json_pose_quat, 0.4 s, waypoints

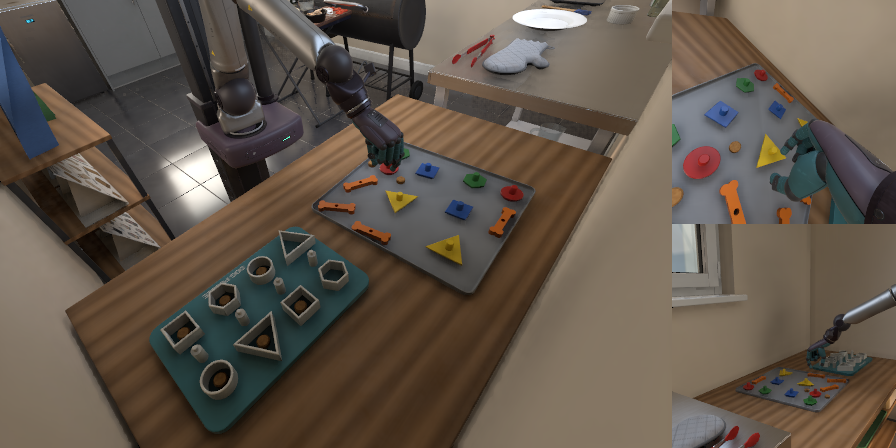R 567 111 104, -1 0 -100, 96 29 -1, 18, tips 15 24 124, 15 70 126, 7 44 74, -10 40 66, -21 40 59. Base. Camera 1000 -356 564, -56 41 -72, 64 77 -7
{"arm": {"position": [0.567, 0.111, 0.104], "rotation": [0.002, -0.595, -0.804, 0.002], "gripper": 0.018, "thumb": [0.015, 0.024, 0.124], "index": [0.015, 0.070, 0.126], "middle": [0.007, 0.044, 0.074], "ring": [-0.010, 0.040, 0.066], "little": [-0.021, 0.040, 0.059]}, "base": [0.000, 0.000, 0.000]}

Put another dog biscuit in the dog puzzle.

{"arm": {"position": [0.565, 0.182, 0.068], "rotation": [0.004, -0.530, -0.848, 0.002], "thumb": [0.015, 0.023, 0.124], "index": [0.015, 0.071, 0.126], "middle": [0.007, 0.044, 0.075]}}
